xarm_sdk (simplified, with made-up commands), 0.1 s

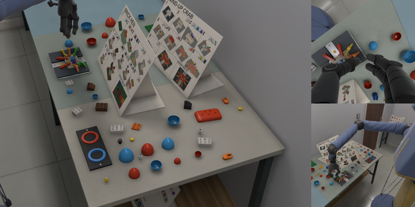R 793 192 905, 0 1 -100, 88 48 0, 15, tips 0 -19 176, 15 18 178, -15 18 178. Base. Camera -232 -1292 1999, 56 51 -66, 68 -73 1
arm.set_servo_cartesian([792.6, 192.4, 905.3, 180.0, -0.4, 118.5])
arm.set_gripper_position(81)
arm.move_thumb(0.0, -19.3, 176.3)
arm.move_index(15.2, 17.7, 178.1)
arm.move_middle(-15.2, 17.8, 178.1)
base.move(0.0, 0.0, 0.0)

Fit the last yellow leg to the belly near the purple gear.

arm.set_servo_cartesian([793.0, 192.4, 904.8, 180.0, -0.4, 118.5])
arm.set_gripper_position(82)
arm.move_thumb(0.0, -18.6, 176.2)
arm.move_index(15.2, 17.8, 178.1)
arm.move_middle(-15.2, 17.9, 178.1)
base.move(34.2, 17.7, -0.1)
